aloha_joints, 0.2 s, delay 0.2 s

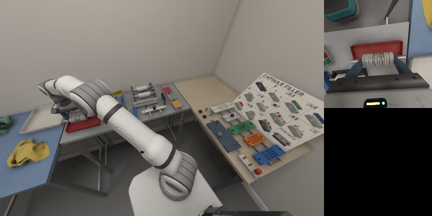R joints -33 50 59 0 70 44, 639 383 95, 1 1 -100, 18 98 1, 89. Torso joints 452. Camera -5 112 634, 61 -33 -72, -47 -88 0
[-0.584, 0.866, 1.035, 0.001, 1.230, 0.767, 0.81, 0.452]

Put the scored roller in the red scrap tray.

[-0.584, 0.870, 1.044, 0.001, 1.216, 0.766, 0.72, 0.452]
